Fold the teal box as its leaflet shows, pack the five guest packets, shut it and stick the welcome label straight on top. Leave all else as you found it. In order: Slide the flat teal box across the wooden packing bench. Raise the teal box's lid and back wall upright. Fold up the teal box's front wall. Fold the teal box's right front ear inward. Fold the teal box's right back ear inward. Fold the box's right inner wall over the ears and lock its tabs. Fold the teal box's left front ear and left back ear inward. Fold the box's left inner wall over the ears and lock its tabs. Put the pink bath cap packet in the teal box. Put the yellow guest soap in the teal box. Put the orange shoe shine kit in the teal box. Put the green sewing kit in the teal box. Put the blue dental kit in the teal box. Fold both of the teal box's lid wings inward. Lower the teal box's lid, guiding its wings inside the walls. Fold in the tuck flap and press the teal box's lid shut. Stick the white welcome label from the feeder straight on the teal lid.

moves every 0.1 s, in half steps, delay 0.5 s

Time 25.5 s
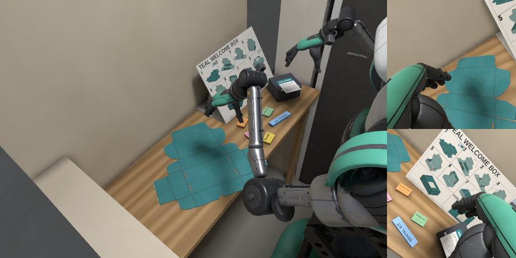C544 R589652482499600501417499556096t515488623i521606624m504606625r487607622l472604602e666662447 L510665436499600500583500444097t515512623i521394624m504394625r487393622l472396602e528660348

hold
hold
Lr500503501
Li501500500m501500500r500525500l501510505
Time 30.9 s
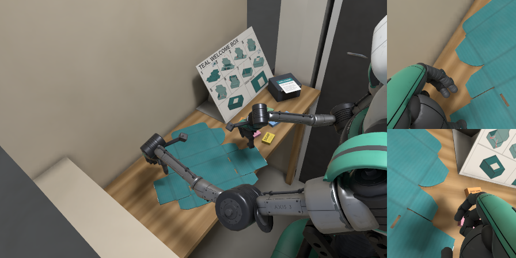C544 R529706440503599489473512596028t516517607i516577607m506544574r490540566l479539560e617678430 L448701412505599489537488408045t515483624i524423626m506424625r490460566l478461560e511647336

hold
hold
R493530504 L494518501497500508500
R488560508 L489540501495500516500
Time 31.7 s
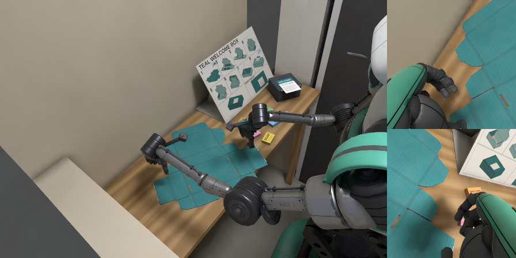C544 R528706440503599489473512596028t516517607i516577607m506544574r490540566l479539560e617678430 L448701413505599489537488408045t515483624i524423626m506424625r490460566l478461560e516651342

R501524497 L498532501
L502530499
L500518500
Ri500501503 L501516497i500498500
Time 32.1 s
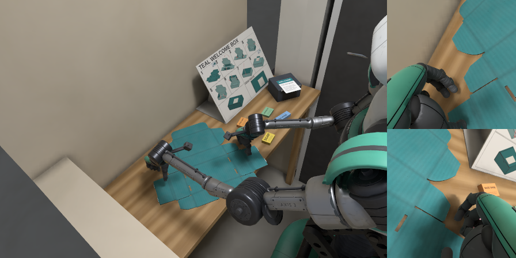C544 R526719442504599489473512596028t516517607i516577607m506544574r490540566l479539560e617677431 L444713412492598484538489408045t515483624i524423626m506423625r490460566l478461560e518653343

hold
R501510497496498497500i499502503 Li501496501
Li501495501
Ri499502503
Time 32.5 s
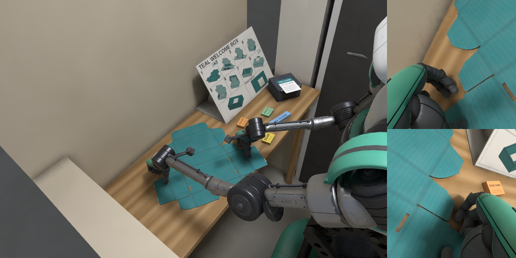C544 R526722442502599490473511596028t516517607i516576606m506544574r490540566l479539560e617677432 L444718413489598484539490408044t515483624i523425625m506423625r490460566l478461560e519652345

R500508491 L506510490i501494501
R496504478i499502504 L516504483
R496502473498496496500 L525502474498496496500i501495501
R498502479499492498500 L525502465498492496500
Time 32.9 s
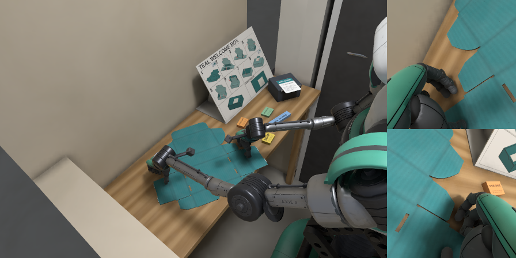C544 R526722442502599489473511596028t516517607i516576606m506544574r490540566l479539560e617677432 L444718413489598485539490408044t515483624i523426625m506423625r490460566l478461560e519652345

R502506490497488499500 L521504456499488494500i501501500
R505506496497484499500 L522504454499484494500e513530449
R505506496496480497500i500499501 L524504448501482493500i500504500e517530445
R505506493496480497500 L526504445501480493500i500504500e524532444
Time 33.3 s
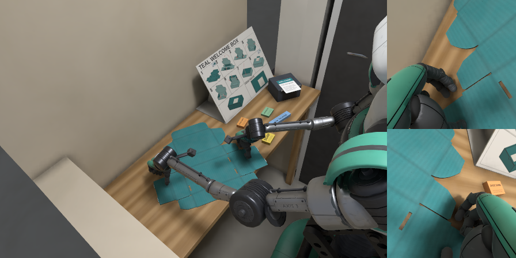C544 R525722439503599489472511595029t516517607i516578608m506544574r490540566l479539560e617677431 L446718411489598485539490409047t515483624i524419626m506423625r490460566l478461560e521658340

R505508493497478499500 L531504440501480493500i500505500
R505508493499478498500i500498500 L535504440501478493500
R506506495499476498500 L539506439503478492500i499504500
R506506495497476499500 L541506442503478492500
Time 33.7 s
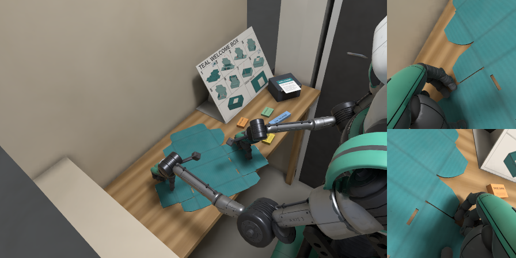C544 R526721439504599490463511592030t516517607i516579609m506544574r490540566l479539560e619677432 L451718402493599485548490413047t515483624i524419626m506423625r490460566l478461560e524664330

R505504496497476499500 L542506444503478492500
R505504496499478498500i500499500 L543506448501478493500i500502499
R505504496499480498500 L542504450501478493500
R505504496497480499500 L540504454501480493500m501499500
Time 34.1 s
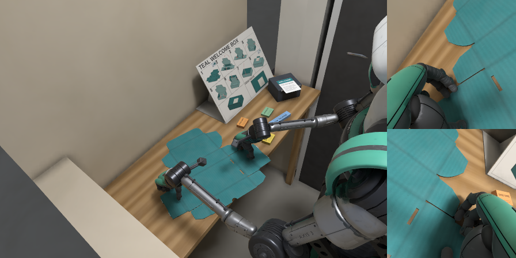C544 R527722438505599491452511587029t516517607i516578608m506544574r490540566l479539560e621677434 L457718392498599487559490420045t515483624i524423626m506423625r490460566l478461560e529669321

R503504496497482499500 L537504462501484493500
R504504498499484498500 L535504467501486493500m501498501
R504502498499488498500 L528504475502488495500i500501500
hold
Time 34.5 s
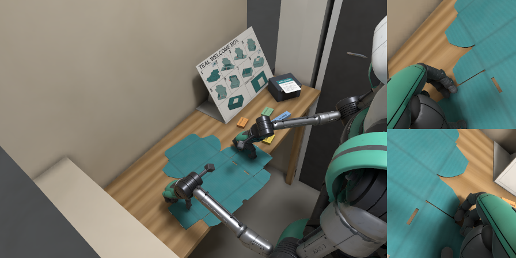C544 R528722438507599492438511577028t516517607i516577608m506544574r490540566l479539560e624676438 L466718381504599491571490430044t515483624i523425625m506425625r490460566l478461560e540675309

L506506495
Li500501500
hold
R499498498 L504502498t500497500i500500501m500501501
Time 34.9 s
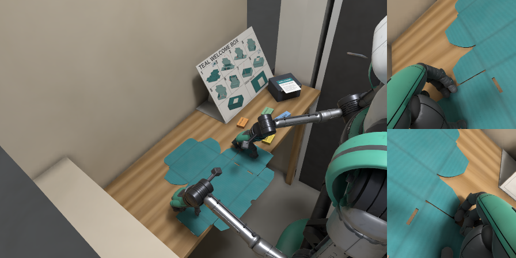C544 R528722438508599492431512571028t516517607i516576607m506544574r490540566l479539560e626675439 L472718375507599493577490437045t515483624i524424625m506424625r490460566l478461560e545677304

R499474498i500501501 L511480499500502500500t500492500m500507501
R494448501e487492515 L521458501505506502500t500488500m500511500
R474432515498496496500 L539454503513512509500t500489500m500513500
R451438531495492494500i500500499 L560472504520518514500t500495500i500503499m500505500
R426454545493488490500 L572488505525520519500t501492497i499510498m499504498r500500499l501500499
R411472550490486489500 L574494506526522521500t499500500i500504500m500503500r500500501l501500500
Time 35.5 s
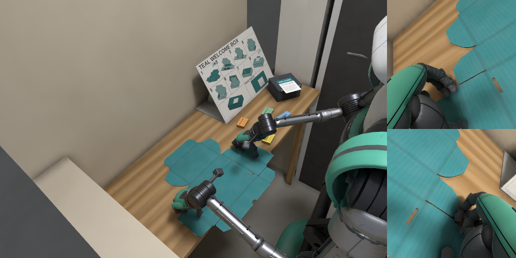C544 R528722437509599491429512570028t516517607i516577608m506544574r490540566l479539560e626675440 L473718374508599494578490438044t515482624i524423626m507423625r490460566l478461560e547678302

R404484554490484489500 L574496506526522521500t499498500i500506500m500504500r500500501
R405486556490484489500 L572496507528522520500i500509501
R407486555490486489500 L572496505527520518500t500498501i500508500
R408486554491486491500 L572496505527520518500i500506500
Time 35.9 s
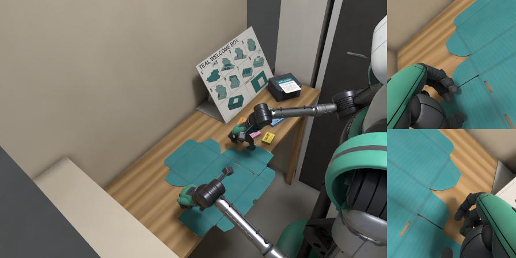C544 R523711440511599490428515568029t516517607i516577608m506544574r490540566l479539560e620673443 L480711375502600501574499432027t515471624i524424626m507436626r490460566l478461560e552678297

R418488547494488492500 L572498505525520519500t501493498i500504498m500504498r500500499l500500499
R434490539495490494500 L570500506525522519500t500499500i500502500m500501500
R460494522 L563510505524520517500m500500501
L553524503520516514500m500498501
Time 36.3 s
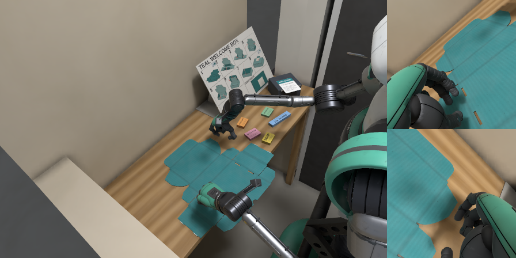C544 R503706452522596485423527558029t516517607i516577607m506544574r490540566l479539560e594660444 L495710377488597522559525423017t515468624i524435626m506439625r490460567l479461560e570674281

L534536501512510507500l500500501
L518542500
L504542500
L502542499500500500500
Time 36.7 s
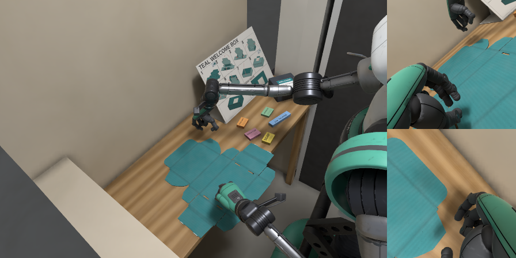C544 R490703460529594481421535550029t516517607i516577607m506544574r490540566l479539560e579646441 L508709379480590538546543422009t515464623i523440625m506442624r490460566l479461559e575669273

L499526498
hold
Lt500502500
hold
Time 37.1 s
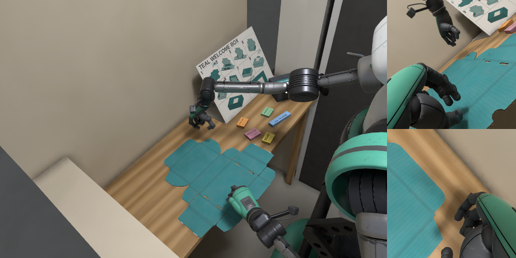C544 R488703461529594482420534550029t516517607i516577607m506544574r490540566l479539560e576643440 L515715380478585548536553423012t515466625i524439626m506440625r490460566l479461560e571664266

hold
L500502500t500503500
R500510500 Lt500503501
R502530499
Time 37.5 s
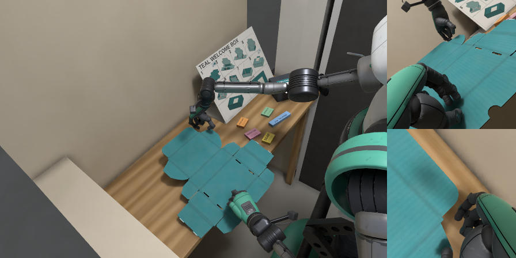C544 R488703461529594482420534550029t516517607i516577607m506544574r490540566l479539560e576643440 L515720380478585548536553423011t515465624i524439626m506440625r490460566l479461560e569664267

R503546496 Lt500503501
R505554496
R510546488e506510499 Lt500503501
R520530481e530534516
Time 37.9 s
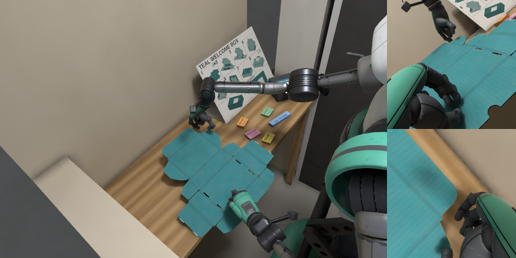C544 R488703461529594482420534550029t516517607i516577607m506544574r490540566l479539560e576643440 L515720380478585548536553423011t515465624i524439626m506440625r490460566l479461560e569664267

R530512474e547550524 Lt499504501
R536504469
R529498472 L497490504
R517502485 L491464509
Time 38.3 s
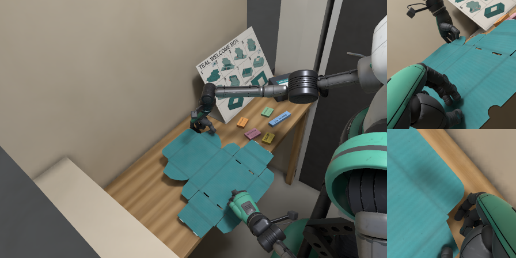C544 R488711461529594482420534550029t516517607i516577607m506544574r490540566l479539560e575644438 L515720379478585548536553423012t515466624i524439626m506440625r490460566l479461560e569664267

L474450524
L450462547t500499500
Ri500499500 L438486559t501498499
L446508553
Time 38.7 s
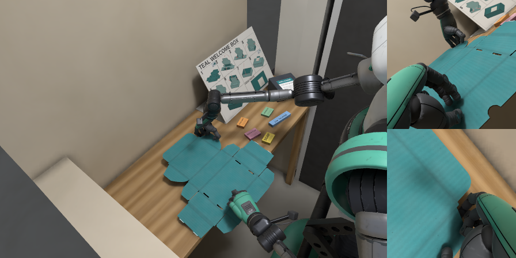C544 R493715456529594482420534550029t516517607i516577607m506544574r490540566l479539560e583652441 L515720379478585548536553423012t515466624i524439626m506440625r490460566l479461560e569664267

L464524536t500498500
L484532517t500499500
L495528504
hold
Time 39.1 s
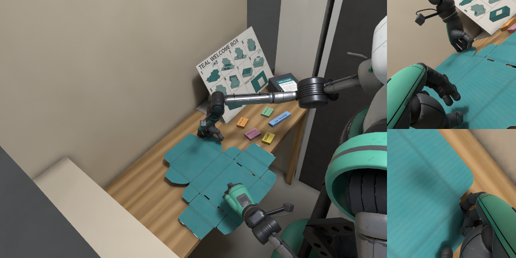C544 R495715454529594482420534550029t516517607i516577608m506544574r490540566l479539560e586654442 L510713384478585548536553423015t514469625i524439626m506440625r490460566l479461560e568667270

L500510500t500503501
Lt500505501
Lt500506502
R500498500500498500500 Lt499507502
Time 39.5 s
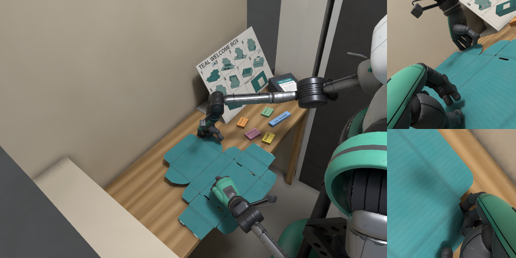C544 R495715454529594482420534550029t516517607i516577608m506544574r490540566l479539560e586654442 L502716392478585548536553423012t515466624i524439626m506440625r490460566l479461560e560672278

R507486496501490502500 L502510499t499508502
R514470493502482504500 L503512501t499509502
R520460490503474505500i500498499m500499500 Lt499510502
R520456490504468507500 L501512502t499511503
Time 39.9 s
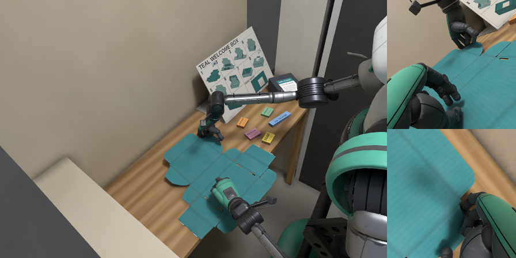C544 R495715454529594482420534550029t516517607i516577608m506544574r490540566l479539560e585654442 L502718392478585548536553423008t516462623i524439626m506440625r490460566l479461560e560672278

R521456488500466509500i501496499 Lt499512503
R520460486498464510500
R519466484494464510500 Lt499513503
R518472482491464509500i501495498
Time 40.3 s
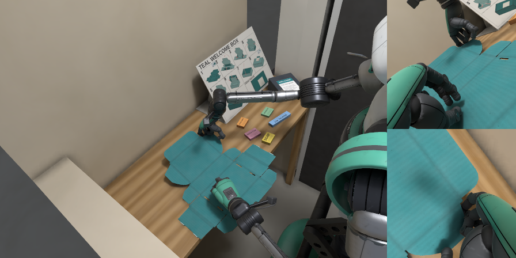C544 R498710453529595486415532542030t516517607i516579608m506544574r490540566l479539560e590656445 L502718392477585548536553424008t515462623i524439626m506440625r490460566l479461560e560672278

R517476480489464510500i501494498m500501500 Lt500514503
R518478478489462510500 Lt500514503
R517480476491462509500i501494498m500501501 Lt500515503
R515480477490464507500
